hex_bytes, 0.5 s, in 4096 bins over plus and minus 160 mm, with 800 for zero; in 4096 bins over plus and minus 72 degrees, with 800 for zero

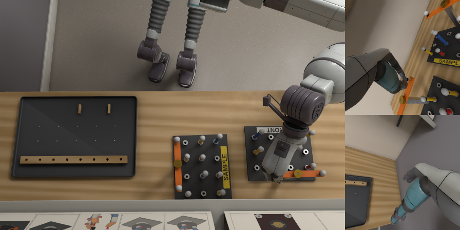R -646 837 318, 0 100 0, -47 0 -88, 119, tips 21 -14 152, 30 130 154, 6 130 155. L 319 963 87, 30 90 -30, 54 10 84, 4, tips 21 -40 153, 24 -73 154, 9 -55 79. Camera 1154, 0 96 27, 100 0 0

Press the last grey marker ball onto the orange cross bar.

8008008008008008000008008008008008008008008008008538048637FC814800FFF8097F18008017F38078007F3802
